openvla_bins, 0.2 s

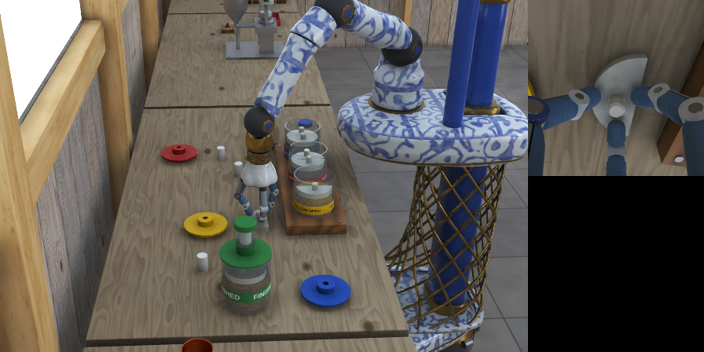R -13 92 1822, -1 88 47, 96 14 -24, 32, tips 0 -24 146, 21 12 146, -20 12 146. Base. Camera 1749, 0 -88 -47

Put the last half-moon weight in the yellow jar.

129 129 129 128 128 128 45 128 131 128 126 126 128 131 126 128 128 128 128
